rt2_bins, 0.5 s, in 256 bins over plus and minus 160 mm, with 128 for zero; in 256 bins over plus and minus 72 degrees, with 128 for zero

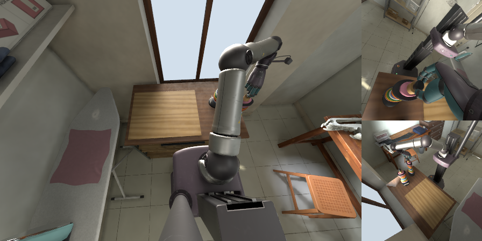R 448 -295 1160, -1 0 -100, -91 41 1, 23, tips 15 26 124, 25 64 126, 6 65 125, -10 43 56, -22 42 51. Base. Camera 6 147 1712, 46 -3 -89, -7 -100 0

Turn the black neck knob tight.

0 129 128 128 128 127 201 158 128 124 128 128 134 128 128 133 128 128 127 134 127 127 132 128 128 128
